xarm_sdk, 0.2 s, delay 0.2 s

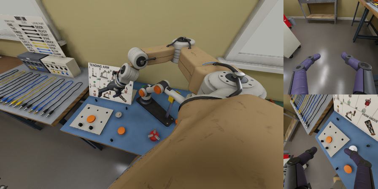R 475 -214 242, 55 34 -76, -25 -80 -54, 74, tips 0 -46 146, 0 45 147. L 521 399 113, 65 56 -52, 64 -77 -2, 56, tips 0 36 146, 0 -36 146. Base. Head -49 47. Camera 72 -61 663, 45 -51 -73, -75 -66 0
right.set_servo_cartesian([475.1, -214.0, 241.6, -144.6, -20.6, -31.5])
right.set_gripper_position(499)
right.move_thumb(0.0, -45.7, 145.7)
right.move_index(0.0, 44.9, 146.5)
left.set_servo_cartesian([520.5, 399.1, 113.5, -177.7, -58.9, 38.1])
left.set_gripper_position(378)
left.move_thumb(0.0, 36.4, 145.7)
left.move_index(0.0, -36.3, 146.5)
base.move(0.0, 0.0, 0.0)
head.move(-49.0, 46.9)

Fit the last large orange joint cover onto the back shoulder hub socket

right.set_servo_cartesian([523.5, -157.1, 170.3, -153.8, -32.0, -20.8])
right.set_gripper_position(500)
right.move_thumb(0.0, -45.5, 145.5)
right.move_index(0.0, 45.0, 146.5)
left.set_servo_cartesian([520.4, 399.3, 113.5, -177.7, -58.9, 38.1])
left.set_gripper_position(377)
left.move_thumb(0.0, 35.8, 145.8)
left.move_index(0.0, -36.8, 146.6)
base.move(0.2, 0.0, 0.0)
head.move(-48.9, 46.9)
